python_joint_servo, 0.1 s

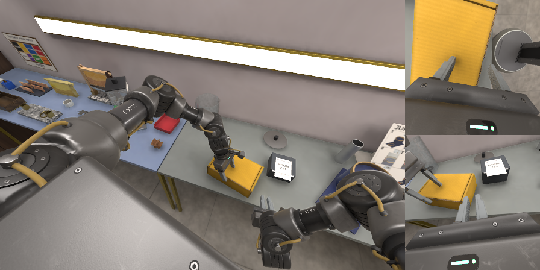R joints 71 -7 -147 104 -56 -95 15, 455 -40 144, 85 30 -43, 33 -94 0, 14. L joints 73 26 -117 83 -37 0 -126, 514 147 94, 1 -35 -94, -100 1 -2, 75. Torso joints 929. Base. Camera 116 42 822, 55 35 -76, 54 -84 0
right.servo_j([1.232, -0.129, -2.558, 1.823, -0.974, -1.667, 0.257])
right.gripper.move(0.014)
left.servo_j([1.280, 0.452, -2.037, 1.443, -0.652, 0.001, -2.191])
left.gripper.move(0.075)
torso.move(0.929)
base.move(0.000, 0.000, 0.000)

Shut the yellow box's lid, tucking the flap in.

right.servo_j([1.232, -0.130, -2.558, 1.822, -0.974, -1.666, 0.256])
left.servo_j([1.278, 0.444, -2.038, 1.428, -0.659, 0.016, -2.190])
